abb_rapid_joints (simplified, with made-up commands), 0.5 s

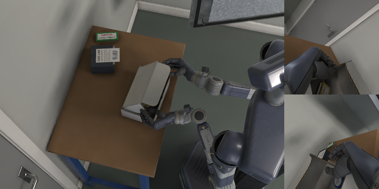R joints -11 -12 -19 119 -58 -38 142, 487 -73 1029, 81 58 -7, 57 -82 -9, 28, tips 15 25 125, 21 68 126, 4 68 125, -12 68 121, -28 70 109. L joints -27 -7 -13 115 -80 -75 160, 464 154 1033, 99 -10 -6, -9 -99 9, 0, tips 15 -39 125, 22 -51 126, 5 -54 125, -12 -55 121, -28 -49 109. Torso joints 599. Base. Camera 135 659 2525, 23 -35 -91, -87 -50 -3
T_ROB_R: MoveAbsJ [-10.9,-11.6,-18.9,118.6,-57.6,-38.0,142.0], v10, fine, tool0;
T_ROB_R: g_MoveTo 27.9;
T_ROB_R: Set_thumb [15.0,25.4,124.6];
T_ROB_R: Set_index [21.2,68.4,125.5];
T_ROB_R: Set_middle [4.3,68.2,124.9];
T_ROB_R: Set_ring [-12.4,68.4,121.2];
T_ROB_R: Set_little [-27.9,70.4,109.3];
T_ROB_L: MoveAbsJ [-27.4,-6.5,-13.4,115.5,-79.8,-74.7,160.4], v10, fine, tool0;
T_ROB_L: g_MoveTo 0.0;
T_ROB_L: Set_thumb [14.9,-39.0,125.1];
T_ROB_L: Set_index [22.1,-51.2,125.8];
T_ROB_L: Set_middle [4.5,-54.0,124.9];
T_ROB_L: Set_ring [-12.3,-54.7,120.9];
T_ROB_L: Set_little [-27.8,-49.1,109.1];
Set_torso [599.3];
Set_base [0.0,0.0,0.0];

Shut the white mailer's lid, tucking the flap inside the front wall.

T_ROB_R: MoveAbsJ [-9.0,1.8,-10.7,124.1,-26.2,-45.3,105.4], v200, fine, tool0;
T_ROB_R: g_MoveTo 42.6;
T_ROB_R: Set_thumb [14.9,17.4,124.5];
T_ROB_R: Set_index [21.2,76.6,125.6];
T_ROB_R: Set_middle [4.2,76.8,125.0];
T_ROB_R: Set_ring [-12.5,76.9,121.2];
T_ROB_R: Set_little [-28.0,79.0,109.4];
T_ROB_L: MoveAbsJ [-27.3,-6.5,-13.2,115.5,-79.1,-74.5,159.9], v10, fine, tool0;
T_ROB_L: Set_thumb [18.8,-61.5,116.2];
T_ROB_L: Set_index [20.1,-39.3,121.2];
T_ROB_L: Set_middle [4.7,-49.3,122.4];
T_ROB_L: Set_ring [-12.0,-51.1,119.8];
T_ROB_L: Set_little [-27.8,-49.0,109.1];
Set_base [-0.2,0.2,0.0];
